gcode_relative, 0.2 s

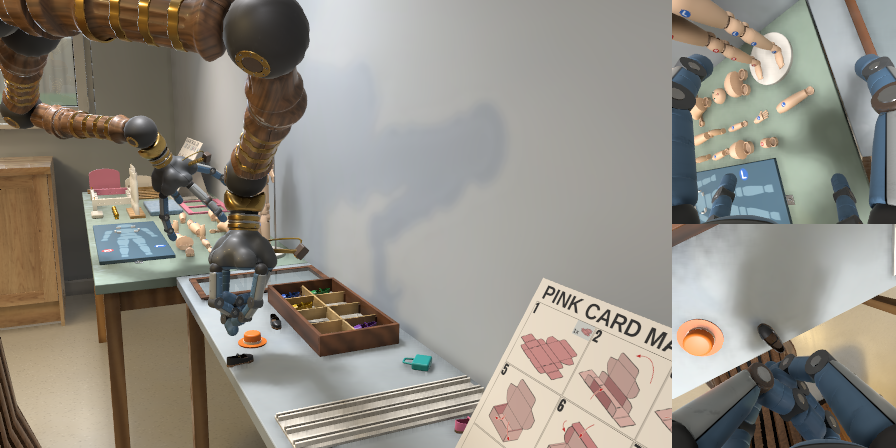R 447 -208 74, -10 -22 -97, -89 -42 19, 0, tips 0 35 114, -12 -1 161, -1 -8 137, -21 0 179. L 447 467 180, 52 35 -78, 45 -89 -10, 195, tips 0 110 179, 110 0 179, 0 -110 179, -110 0 179. Base. Camera 278 -1301 500, 30 93 -21, 95 -31 0

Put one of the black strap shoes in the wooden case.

T1 G91 G1 X-2.7 Y-0.5 Z0.6 A2.7 B5.7 C-3.6 S0.0
